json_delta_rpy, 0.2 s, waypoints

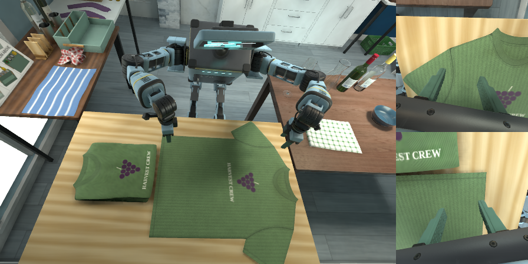R 606 -243 141, 0 1 -100, -98 -20 0, 58. L 603 328 143, -1 -1 -100, 98 -20 -1, 58. Base. Camera 1042 -156 890, -52 6 -85, -2 100 9

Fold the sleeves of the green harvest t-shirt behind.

{"right": {"position": {"x": 19.5, "y": -11.7, "z": -35.0}, "rotation": {"roll": 0.0, "pitch": -0.5, "yaw": -6.0}}, "left": {"position": {"x": 17.3, "y": 9.8, "z": -36.0}, "rotation": {"roll": -0.1, "pitch": -0.5, "yaw": 6.0}}}
